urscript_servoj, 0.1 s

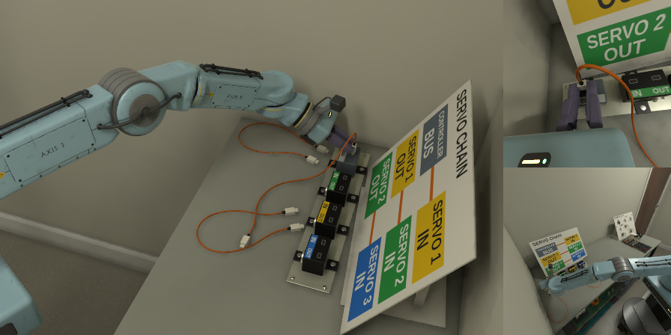R joints 2 81 -10 37 -76 54 -94, 848 -207 70, 41 -77 -50, -88 -47 1, 12. Torso joints 541. Camera 96 -732 855, 49 54 -69, 74 -68 -1
servoj([0.0320, 1.4114, -0.1817, 0.6432, -1.3305, 0.9455, -1.6491])
rq_move(213)
set_torso([0.541])

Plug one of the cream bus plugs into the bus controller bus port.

servoj([0.0355, 1.4116, -0.1744, 0.6395, -1.3246, 0.9465, -1.6596])
rq_move(254)
